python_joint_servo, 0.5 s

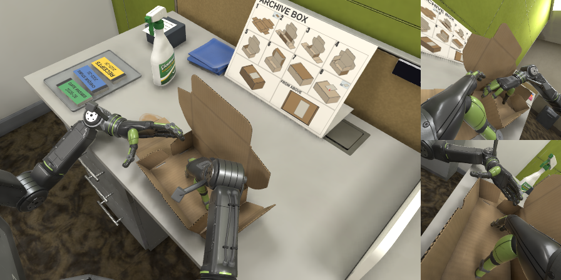R joints 70 18 -63 77 86 -72 -33, 523 17 14, 1 1 -100, 11 99 2, 96, tips 16 -12 123, 21 103 125, 3 111 123, -13 106 122, -28 104 102. L joints 13 17 10 104 92 -70 13, 467 143 73, -9 -97 -24, -96 15 -26, 96, tips 15 36 106, 21 -130 107, 4 -130 108, -12 -130 105, -31 -125 83. Torso joints 230. Base. Camera 273 -398 781, 37 54 -76, 83 -56 1
right.servo_j([1.222, 0.321, -1.103, 1.342, 1.506, -1.255, -0.581])
right.gripper.move(0.096)
right.move_thumb(0.016, -0.012, 0.123)
right.move_index(0.021, 0.103, 0.125)
right.move_middle(0.003, 0.111, 0.123)
right.move_ring(-0.013, 0.106, 0.122)
right.move_little(-0.028, 0.104, 0.102)
left.servo_j([0.232, 0.303, 0.177, 1.822, 1.601, -1.226, 0.221])
left.gripper.move(0.096)
left.move_thumb(0.015, 0.036, 0.106)
left.move_index(0.021, -0.130, 0.107)
left.move_middle(0.004, -0.130, 0.108)
left.move_ring(-0.012, -0.130, 0.105)
left.move_little(-0.031, -0.125, 0.083)
torso.move(0.230)
base.move(0.000, 0.000, 0.000)

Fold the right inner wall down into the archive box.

right.servo_j([1.216, 0.310, -1.124, 1.320, 1.495, -1.268, -0.585])
right.gripper.move(0.090)
right.move_thumb(0.015, -0.010, 0.124)
right.move_index(0.021, 0.104, 0.124)
right.move_middle(0.004, 0.106, 0.125)
right.move_little(-0.028, 0.104, 0.103)
left.servo_j([0.145, 0.214, 0.187, 1.904, 1.481, -1.100, 0.132])
left.move_thumb(0.015, 0.037, 0.106)
left.move_index(0.021, -0.129, 0.108)
left.move_middle(0.004, -0.130, 0.109)
left.move_ring(-0.015, -0.129, 0.106)
left.move_little(-0.031, -0.125, 0.084)
